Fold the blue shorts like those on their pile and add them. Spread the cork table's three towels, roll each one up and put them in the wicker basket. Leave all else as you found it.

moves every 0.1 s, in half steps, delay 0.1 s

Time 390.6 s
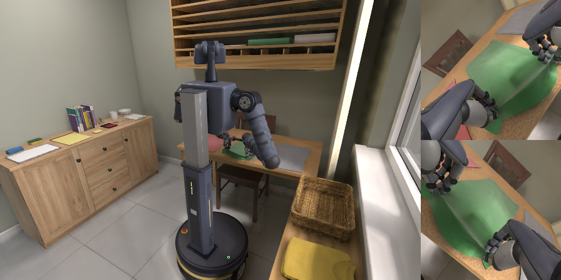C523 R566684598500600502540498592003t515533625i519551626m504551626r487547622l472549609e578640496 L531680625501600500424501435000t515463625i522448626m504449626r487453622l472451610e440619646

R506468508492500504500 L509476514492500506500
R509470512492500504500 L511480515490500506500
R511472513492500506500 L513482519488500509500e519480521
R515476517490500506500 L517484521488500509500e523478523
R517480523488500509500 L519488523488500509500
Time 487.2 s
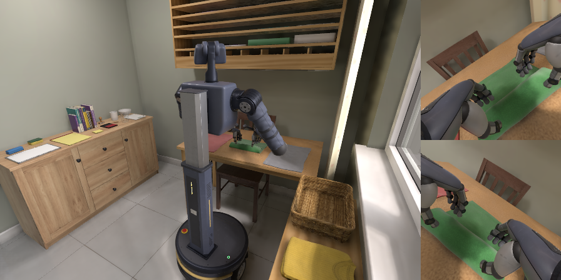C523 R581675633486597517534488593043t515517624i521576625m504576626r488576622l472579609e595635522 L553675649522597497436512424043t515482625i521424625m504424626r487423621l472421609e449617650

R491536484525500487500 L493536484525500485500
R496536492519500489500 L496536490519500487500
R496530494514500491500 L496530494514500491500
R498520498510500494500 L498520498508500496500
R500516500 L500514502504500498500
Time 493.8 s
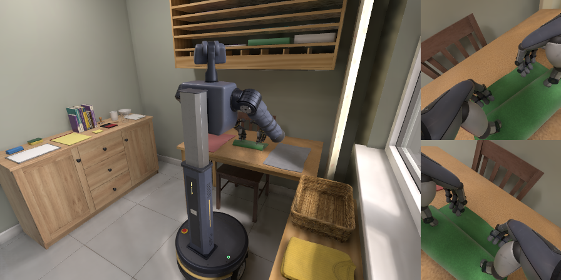C523 R594679652476597499534509594041t515519624i521575626m504575625r487575622l472577609e600625549 L566679669512597479436491424041t515481624i521426625m504426625r488425621l472423609e466610656

R491482486504500498500 L491482484504500498500e488492507
R489484485504500498500 L491484484
L496492490502500500500
hold
hold
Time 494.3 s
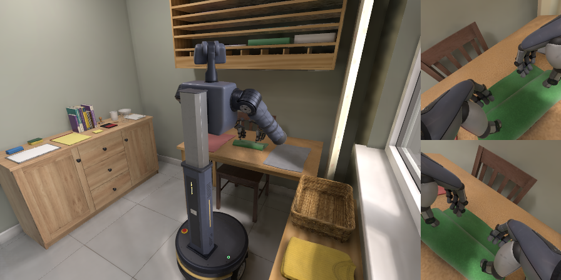C523 R592675649478598503534504594040t515520624i521575626m504575625r487575622l472577609e601626544 L565675666514597483436496424041t515481625i521426625m504426625r488425621l472423609e463609657

hold
R487498475512500493500t500498501i500502500m500501500r500502500l500502500 L485500475512500493500t500501500i500498500m500498500r500498500l500498500
R473498449525500487500 L471498449525500485500
R473500445531500482500t500498500 L471498445531500482500
R480504457531500482500 L480504457531500482500
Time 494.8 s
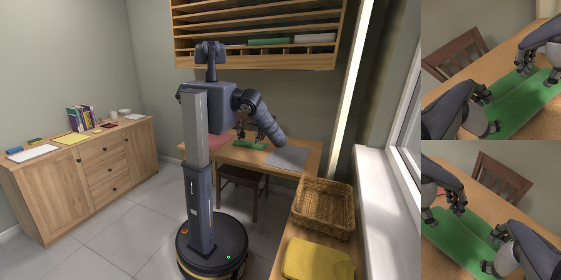C523 R590675645483598512534495594043t515518625i521576626m504576625r487576622l472579609e600630536 L562675661519598491436505424042t515482625i521425625m504424625r487424621l472422609e458612655

R489524473529500485500 L489524473529500483500
R493542482525500485500 L493542484525500485500
R496542490521500487500 L497542490519500487500
R496532494516500491500 L500532494515500489500e499524476
R500520498508500496500 L500520498510500494500
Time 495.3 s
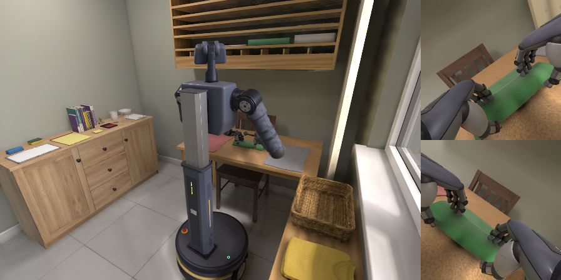C523 R587681639497593536531466589044t515517624i521576626m504576625r487577622l472579609e591638520 L559681655533593515438533429043t515482625i521424625m504424625r487423621l472421609e451624645

R500514500504500498500 L500514500504500498500
R502508502
hold
R500500500
Rm500501500
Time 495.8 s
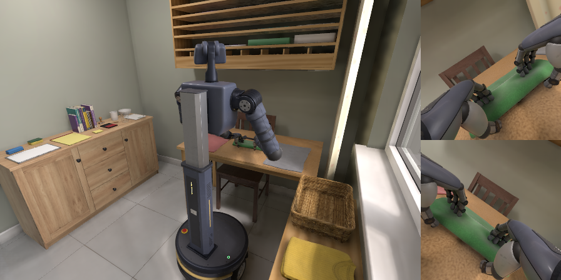C523 R588685639499592540530462587044t515517624i521576626m504576625r487577622l472579609e587639518 L559685655535592519439538430043t515482625i521424625m504424625r487423621l472421609e452625643

Rt500504500i500495500m500496500r500496500l500495500 L500500500502500500500t500495500i500504500m500504500r500504500l500504500
R502500502508500496500t500505500m500495500r500495500l500494500 L502500504508500496500t500494500i500505500m500505500r500505500l500505500
R504500506514500491500i500494500m500495500r500495500l500494500 L502502506514500491500t500494500i500505500m500505500l500505500
R504502506516500491500t500504500i500494500m500495500r500495500l500494500 L500502506516500491500t500495500i500505500m500505500r500504500l501505500
R504502504512500493500t500503500i500494500m500495500r500495500l500495500 L500502506512500493500t500495500i500505500m500505500r500504500l501505500
